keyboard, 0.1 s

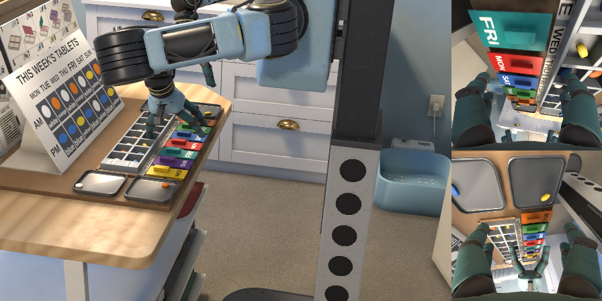R -82 602 1663, 4 89 -46, 97 -14 -19, 112, tips 18 -66 131, 19 66 131, -19 66 131, -19 -66 131. L -99 658 1489, 21 89 41, -97 14 19, 112, tips 18 67 131, 19 -66 131, -19 -66 131, -19 66 131. Base. Camera 1492, 2 43 90, 100 -3 0

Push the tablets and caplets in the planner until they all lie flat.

L> r3
